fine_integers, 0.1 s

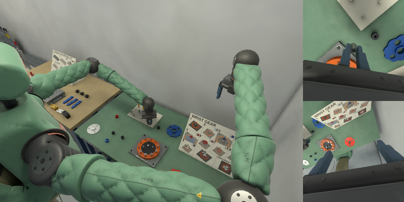R 781 -486 608, 0 0 -100, 0 -100 0, 110. L 719 16 106, 0 0 -100, 75 -66 0, 15. Base. Camera 122 -678 1159, 50 55 -67, 73 -69 -3
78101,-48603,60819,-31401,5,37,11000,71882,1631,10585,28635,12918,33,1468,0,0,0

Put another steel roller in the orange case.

78079,-48575,60874,-31403,2,30,11000,66739,-545,11315,28603,13003,46,0,-1,4,-2
